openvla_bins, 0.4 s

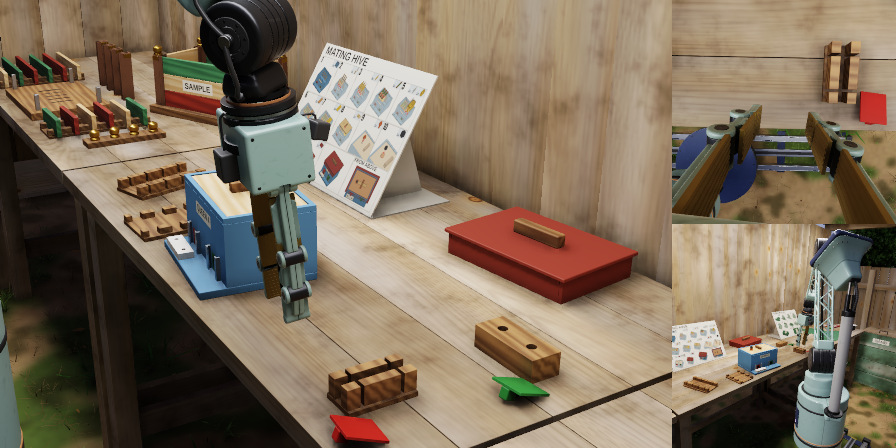R -66 86 1166, 10 90 42, 39 36 -85, 62. Base. Camera 634, 0 -93 -37

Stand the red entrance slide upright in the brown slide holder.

161 164 73 129 129 123 90 128 128 128
